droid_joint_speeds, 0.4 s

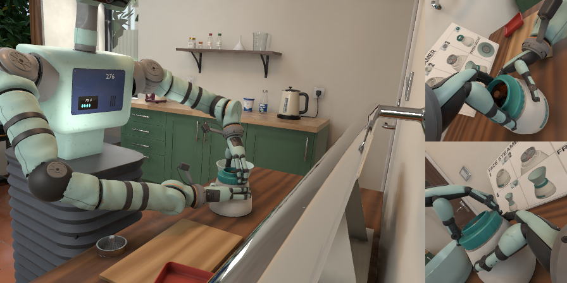R joints 51 18 -69 76 -99 -9 -122, 478 162 72, -16 98 -12, 99 16 0, 81, tips 13 -13 102, 19 94 101, 4 99 99. L joints 46 60 -43 116 77 -74 45, 480 173 106, -1 0 -100, -81 59 1, 81, tips 10 11 103, 16 -86 105, 1 -84 105. Torso joints 250. Base. Camera 919 -658 417, -52 83 -22, 84 54 6

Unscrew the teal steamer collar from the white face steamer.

[0.01, 0.00, -0.01, -0.01, 0.00, -0.01, 0.01, 0.00, 0.000, 0.000, 0.000, 0.000, 0.000, 0.000, 0.000, 0.000, 0.000, 0.22, -0.47, -0.25, 0.11, -0.12, -1.97, 3.10, 0.16, -0.009, -0.001, 0.000, 0.000, 0.004, 0.000, 0.000, 0.000, 0.000, 0.000, 0.000, 0.000, 0.000]
